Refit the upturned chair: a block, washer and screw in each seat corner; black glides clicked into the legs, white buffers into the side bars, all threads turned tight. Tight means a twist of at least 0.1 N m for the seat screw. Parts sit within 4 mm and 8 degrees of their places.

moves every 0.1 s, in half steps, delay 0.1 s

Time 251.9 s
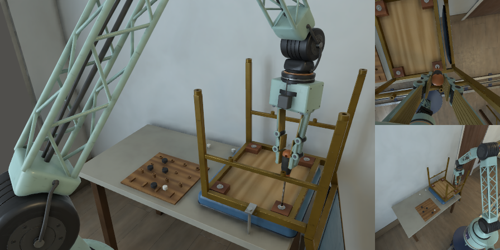C526 R566626452493599490558496419031e502458413

R498506504496584493500
R500506503497582494500
R500506503497582494500
R500506503496584493500
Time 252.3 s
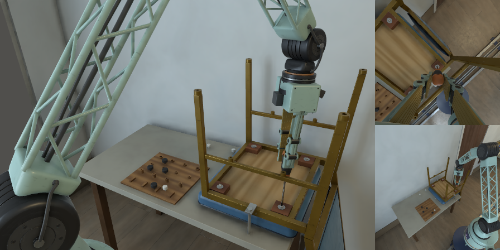C526 R566626452492599492500492400031e503458413

R500506506496584493500
R501506504495584494500
R503506503497584494500
R503506503497584494500
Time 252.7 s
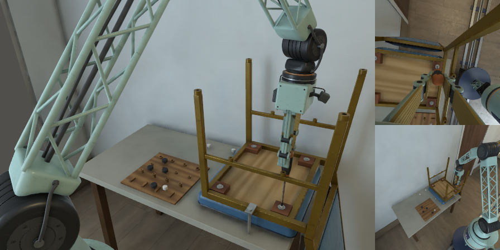C526 R566626453492599493441490420031e503458413

R503506503497584494500
R503506503496582493500
R504506502496582493500
R504506502497580494500
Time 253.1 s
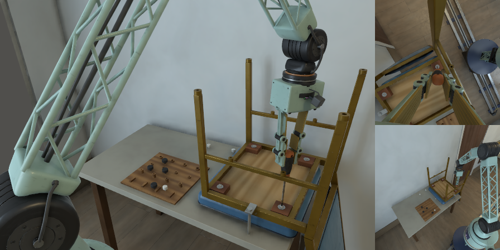C526 R566626454494600495405492470031e503458412

R506506500497580494500
R503506500496580493500
R503506500497572494500
R501506499499544496500
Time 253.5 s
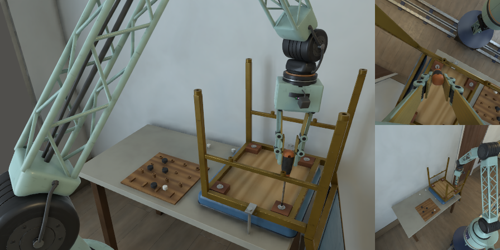C526 R567626454495600495404496529031e503458412

hold
R500506500
hold
hold
